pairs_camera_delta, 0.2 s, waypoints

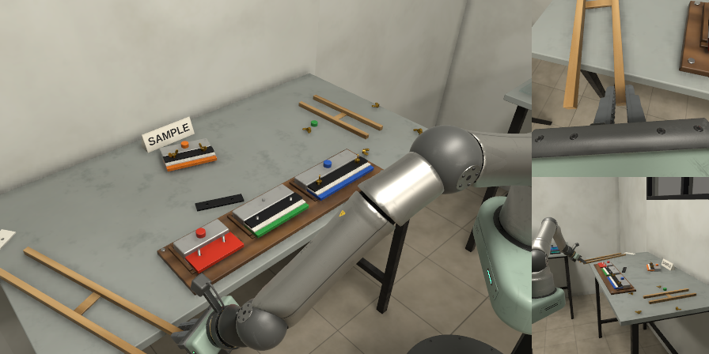R -153 286 859, -66 29 69, 49 -53 69, 13. Camera 768, 0 -79 -61

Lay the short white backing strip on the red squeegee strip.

position x=-6 y=-2 z=+2 rotation rx=-0.1 ry=-4.5 rz=-3.5 grip=-13
